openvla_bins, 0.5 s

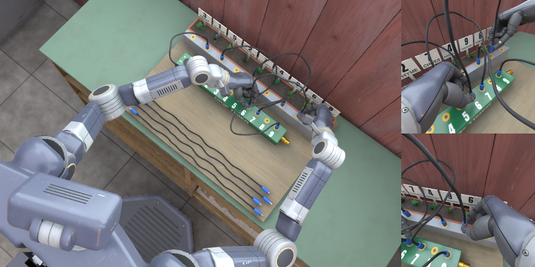R 331 -66 1308, -43 -16 89, 69 -70 21, 1, tips 16 36 124, 16 59 125, 6 45 63, -10 43 57, -22 41 51. L 165 -108 1355, 32 63 70, -86 51 -6, 5, tips 15 -32 124, 16 -61 125, 6 -44 74, -10 -40 66, -22 -39 59. Base. Camera 1363, 1 -28 -96

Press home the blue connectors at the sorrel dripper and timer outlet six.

128 130 136 123 135 126 0 128 128 128 128 128 128 128 128 128 128 128 128 128 128 128 128 128 128 128 128 128 13 128 128 128 128 128 128 128 128 128 128 128 128 128 128 128 128 128 128
